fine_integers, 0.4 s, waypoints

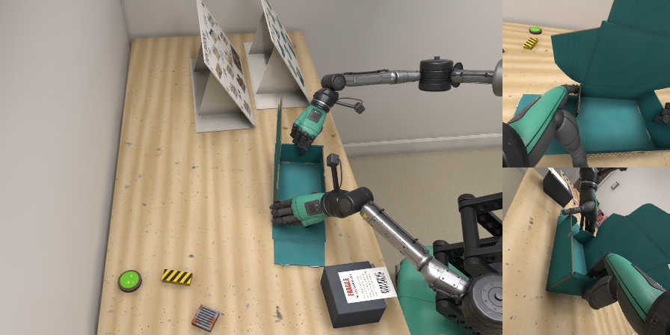R 662 -54 48, 25 21 -95, 18 95 26, 0, tips 10 35 122, 17 52 123, 6 45 60, -10 43 56, -22 41 51. L 632 132 57, 11 -70 -71, -89 -39 25, 96, tips -14 26 110, 19 -130 111, 5 -131 118, -16 -136 106, -28 -104 102. Base. Camera 607 917 1001, 14 -67 -73, -97 -23 2
66243,-5381,4776,3141,28709,3453,0,1032,3476,12241,1688,5152,12309,629,4513,6012,-996,4289,5582,-2187,4134,5081,63249,13212,5724,21226,-12353,6362,9600,-1415,2563,10950,1948,-12967,11070,483,-13088,11831,-1596,-13600,10614,-2806,-10438,10222,0,0,0

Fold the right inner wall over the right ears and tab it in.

66500,-5166,2840,3339,29130,1913,0,1641,5052,11753,1890,3932,11799,616,4491,6260,-1002,4297,5530,-2152,4137,5086,63447,13295,4214,21049,-12674,6550,9600,-2838,1578,10670,2042,-12335,11589,536,-13081,11855,-1629,-13513,10660,-2841,-10412,10247,3,0,-2
